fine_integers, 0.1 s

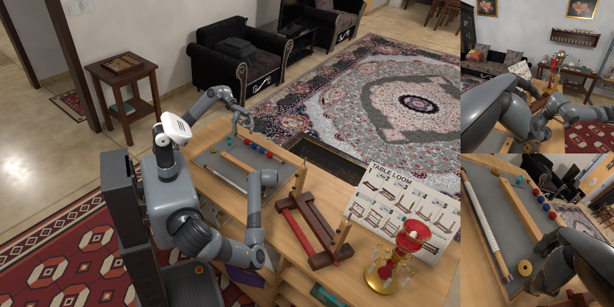R 511 143 80, -1 0 -100, 47 88 0, 53, tips 17 12 124, 27 82 125, 6 82 125, -13 40 67. L 432 254 382, -23 -72 -66, -88 45 -18, 35, tips 17 -11 123, 27 -81 125, 6 -43 75, -13 -40 67. Base. Camera 3 -766 1223, 25 70 -66, 95 -32 2
51136,14309,8012,-7647,-30378,-42,5347,1693,1177,12377,2671,8163,12508,560,8184,12458,-1311,4037,6702,43181,25404,38180,11779,-21050,7487,3469,1700,-1124,12343,2669,-8141,12487,560,-4345,7506,-1312,-4042,6688,0,0,0

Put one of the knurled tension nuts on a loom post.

51111,14611,7311,-7628,-30374,-181,5386,1697,1134,12378,2683,8192,12507,560,8214,12459,-1313,4037,6714,43173,25297,38214,11778,-21051,7488,3466,1709,-1127,12344,2737,-8147,12490,560,-4345,7515,-1325,-4038,6625,-1,0,-4
